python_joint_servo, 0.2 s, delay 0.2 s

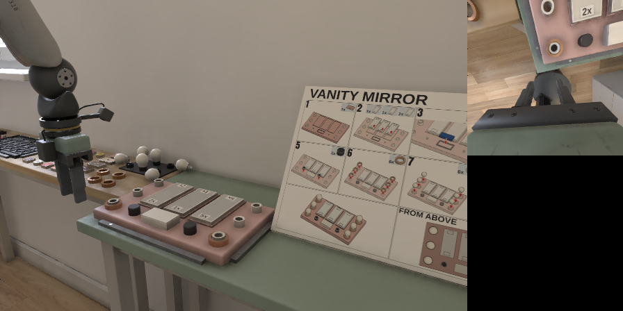R joints -52 18 0 136 0 26 9, 254 274 792, 0 1 -100, 68 -74 0, 45. Torso joints 419. Base. Camera 489 -390 1061, 12 95 -30, 99 -13 -1
arm.servo_j([-0.907, 0.309, -0.001, 2.369, 0.004, 0.456, 0.160])
arm.gripper.move(0.045)
torso.move(0.419)
base.move(0.000, 0.000, 0.000)

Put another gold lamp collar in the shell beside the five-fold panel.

arm.servo_j([-1.080, 0.398, -0.013, 2.229, 0.015, 0.511, 0.312])
